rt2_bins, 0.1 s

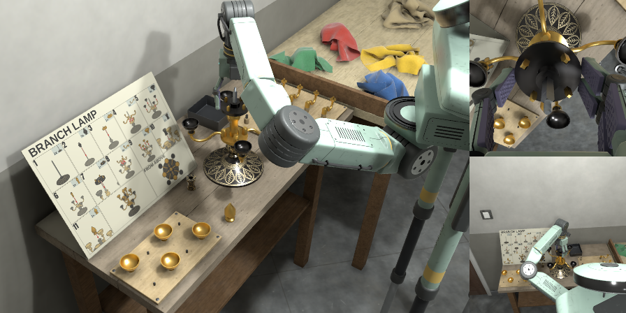R 660 -88 212, 1 1 -100, -97 -25 -1, 75. Base. Camera 404 1016 981, 17 -75 -64, -97 -24 2

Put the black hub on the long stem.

0 129 128 128 128 128 128 120 128 128 128
